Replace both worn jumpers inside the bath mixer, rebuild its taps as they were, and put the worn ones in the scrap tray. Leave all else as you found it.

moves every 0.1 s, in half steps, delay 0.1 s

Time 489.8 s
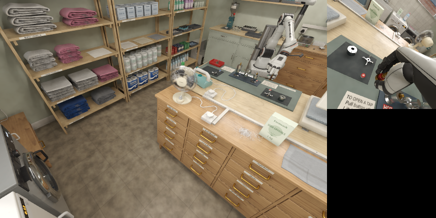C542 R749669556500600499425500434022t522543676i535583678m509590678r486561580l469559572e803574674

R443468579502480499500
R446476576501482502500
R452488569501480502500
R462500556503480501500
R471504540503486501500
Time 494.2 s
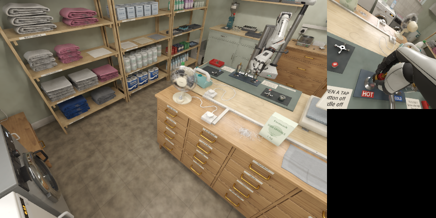C542 R732671580500600499410500456022t523543677i535583678m509590678r485561580l469559572e807573686

R498500505502584499500
R500500504504594498500t500521494i497488496m499489495
R500500504504598498500
R502500504504598498500
R502500504503600497500
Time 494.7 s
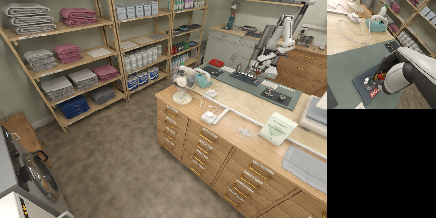C542 R731671580499600499408500539022t524543677i535583678m509589678r485561580l469559572e800576668

R502500504501602497500
R502500506501602497500
R503500503503604497500
R503502503500604496500
R503502503498604496500
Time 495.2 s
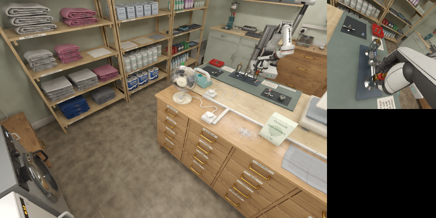C542 R730671580498600500482500598022t522544677i535583678m509590678r485561580l469559572e788588643

R505502502498602496500
R504502500498602496500
R504502500498598494500
R504502498496584495500
R504500498497568497500t500519494
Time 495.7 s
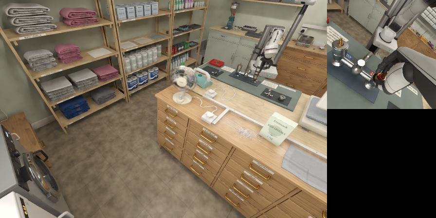C542 R731671581499600502570500572022t523544677i535584678m509591678r485561580l469559572e773598636

R506500498497552497500
R503500497495532498500
R503500497496514500500
hold
hold
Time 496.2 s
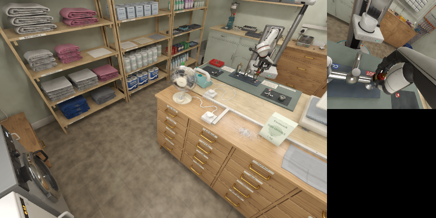C542 R731671581500600502590500543022t523544676i535584679m509590678r485561580l469559572e769598640

R500498500500500500500
hold
hold
R502498499
R501498502500500500500
hold
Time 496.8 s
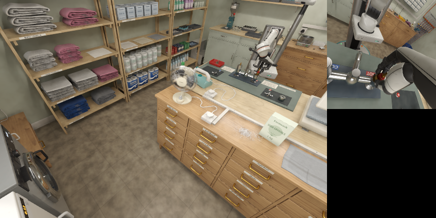C542 R731671581500600503591499543022t523544676i535584679m509591678r485561580l469559572e769598640

hold
hold
R501498502500500500500
hold
hold
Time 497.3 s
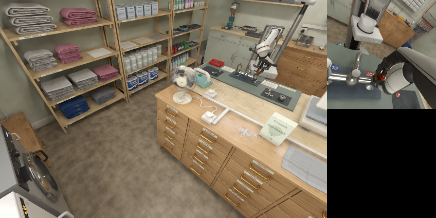C542 R731671581500600504591498541022t522544676i535583678m509590678r485561580l469559572e768598640

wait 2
R504500498494494500500t500511497i498493498m500493498r501500500l499500500
R504502494489490500500t500501500i500499500m500499500
R504502494492488501500t500499500i500501500m500501500
R503502497496486500500t499498500i500501500m500501500
R503502497498478501500t498498499i499501499m500502499
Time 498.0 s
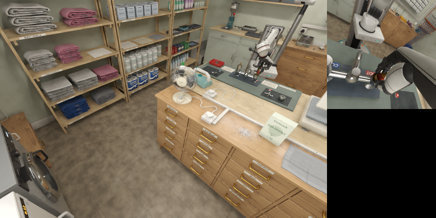C542 R731671581500600500589500546025t523543677i536586679m509592678r486561580l468559572e769597640

R504500498500466500500t499497500i499501499m500502500
R504500500500444500500t499495500i499506499m500506500r499498503l502498503
R503500501500426500500t499497500i499508499m500503500r499499505l501499505
R503498501500410500500t499499500i498508499m500501500r500495507l501499506
R502498504501400502500i498503499m500498500r500498508l501499503
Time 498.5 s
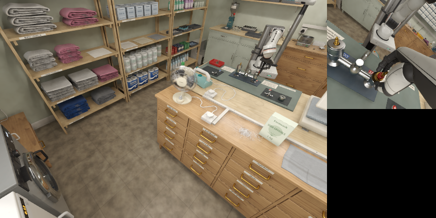C542 R731672580501600499563500578036t522537676i535593678m509597678r486560582l469558575e773598636

R503496503501394502500i499499500m500498500r500500505l502497505
R503496503501394502500r500501505l501498504
R502496504501394502500r500500503l501499505
R502496504501394502500r500500503
R503496503501392502500r500499502l500500502
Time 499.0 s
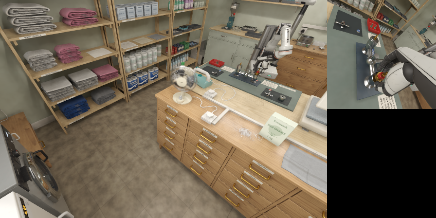C542 R731672580501600499472501596036t521538676i534595678m509595678r486558592l470555582e787588643

R503498503501392502500
R503498503499394503500
R503496503499398503500
R506496504499400503500
R504498505498402501500
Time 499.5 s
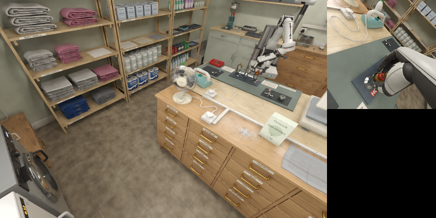C542 R731672580501600501404501530036t521538676i534595678m509595678r486557594l469555584e799576666

R502498506498410501500
R502498506496422502500
R504498505496430502500
R504498505496440502500
R502496504496448502500
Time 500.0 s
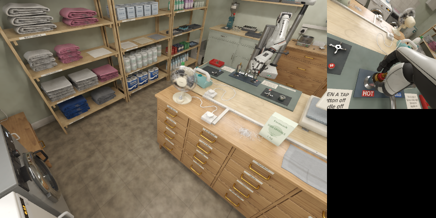C542 R732672580501600502412502453036t521538676i534595678m509595678r486557594l469555584e806573685

R500498504498456501500
R500498504498460501500
R502498504498462501500
R501498502498462501500
R499498503498464501500
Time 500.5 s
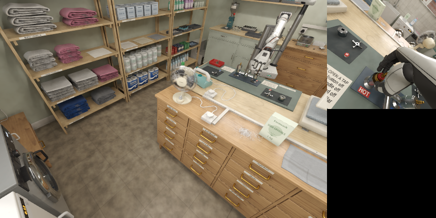C542 R732672580500600502438501421036t521538676i534595678m509595678r486557594l469555584e807573687

R499500503497462499500
R501500502497460499500
R501500502500456500500
R500498504500452500500
R499498503497446499500
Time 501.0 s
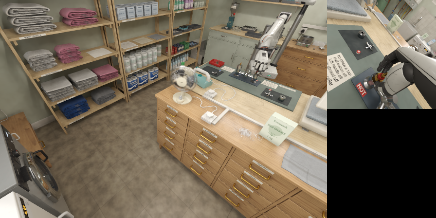C542 R732672580499600501472501404036t521538676i534595678m509595678r486557594l469555584e804573684

R499500503497440499500
R499500503500434500500
R499500503502426499500
R499502503502416499500
R499502503501412497500
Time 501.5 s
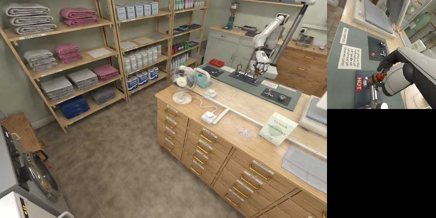C542 R731671580498600500531500405036t521538676i534595678m509595678r486557594l469555584e792575674

R501502502503410497500
R501502502504408498500
R501502502504414498500
R501500502504432498500
R501500502504454498500
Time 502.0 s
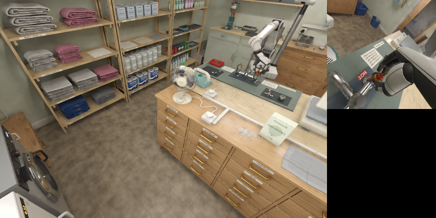C542 R731671580499600498592500460036t521538676i534595678m509595678r486557594l469555584e775585658

R501500502504476498500
hold
hold
hold
hold
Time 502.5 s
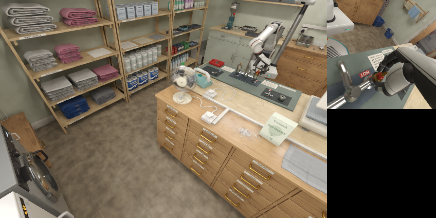C542 R731672580500600500598500480036t521538676i534595678m509595678r486557594l469555584e771589652

hold
hold
R503498503
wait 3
R501500502t500504500i500496500m500496500
R499498503m500495500
R499498503t500504500i500496500m500495500
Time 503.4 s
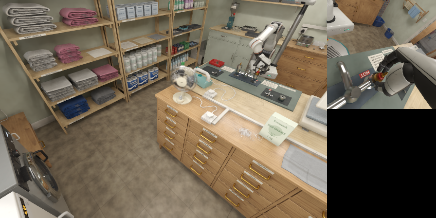C542 R731672580500600500598500480034t521539676i534594678m509594678r486557594l469555584e771589652

R501498502500502500500t500499500i500496500m500495500
Ri500496500m500499500
R501498502498504501500t500501500i499500500
R501498502498508501500t501510498i499497499m500496498r500501498l501501499
R501498502500514500500t502518496i499493498m499492497r500500496l501501496
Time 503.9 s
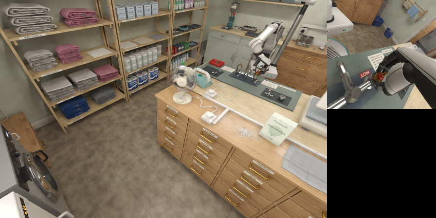C542 R731672580500600500598500478029t521539677i534590678m509589678r486557594l469555584e772589653

R501500502500528500500r500500496
R501498502498546501500i499493498r500500496l501501496
R502498504498568501500t502516496i499492498m500493498r500500496l501501497
R503498503498584501500t502519495i498491497m500492497r500500496l501501497
R503498503498592501500t502521494i498490497m500491497r500501496l500501497
